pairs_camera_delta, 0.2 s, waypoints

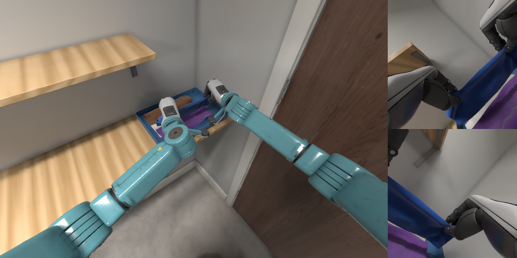R 56 -136 711, -24 6 97, -29 -96 -2, 0, tips 14 36 124, 24 46 124, 4 48 125. L -97 -60 642, -25 6 97, 29 96 2, 0, tips 16 -36 124, 22 -48 125, 4 -48 124. Base. Camera 563, 0 -67 -74

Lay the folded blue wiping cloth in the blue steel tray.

R: position x=-8 y=-11 z=+11 rotation rx=-1.8 ry=-1.2 rz=-1.9 grip=+1 thumb thumb_x=+3 thumb_y=+21 thumb_z=-8 index index_x=-5 index_y=-12 index_z=-5 middle middle_x=+0 middle_y=-5 middle_z=-3 | L: position x=-6 y=-7 z=+8 rotation rx=-1.7 ry=-0.9 rz=-1.7 grip=+1 thumb thumb_x=+2 thumb_y=-20 thumb_z=-8 index index_x=-3 index_y=+14 index_z=-6 middle middle_x=+0 middle_y=+4 middle_z=-2 | base forward=+0 left=+0 turn_left=+0.0
